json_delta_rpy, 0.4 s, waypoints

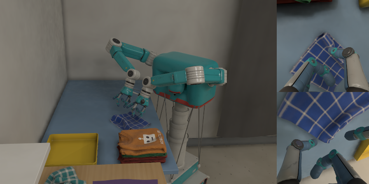R 464 -155 93, 41 -5 -91, 90 -10 42, 36, tips 0 -25 123, -17 0 79, 0 25 123, -98 0 106. L 487 1 89, 41 -8 -91, 91 -11 41, 36, tips 0 25 123, -17 0 79, 0 -24 123, -98 0 106. Base. Camera 1446 894 786, -68 -63 -38, -69 72 4

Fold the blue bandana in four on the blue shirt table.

{"right": {"position": {"x": -70.8, "y": 3.9, "z": 7.5}, "rotation": {"roll": 3.0, "pitch": 24.2, "yaw": 2.4}, "thumb": {"thumb_x": 0.0, "thumb_y": -0.2, "thumb_z": 0.1}, "index": {"index_x": -0.1, "index_y": 0.0, "index_z": 0.6}, "middle": {"middle_x": 0.0, "middle_y": -0.1, "middle_z": -0.1}, "ring": {"ring_x": 0.3, "ring_y": 0.0, "ring_z": -0.1}}, "left": {"position": {"x": -86.9, "y": 2.6, "z": 8.4}, "rotation": {"roll": 5.1, "pitch": 23.9, "yaw": 3.1}, "thumb": {"thumb_x": 0.0, "thumb_y": 0.2, "thumb_z": 0.0}, "index": {"index_x": -0.2, "index_y": 0.0, "index_z": 0.1}, "middle": {"middle_x": 0.0, "middle_y": 0.6, "middle_z": -0.4}, "ring": {"ring_x": -0.2, "ring_y": 0.0, "ring_z": -0.2}}}
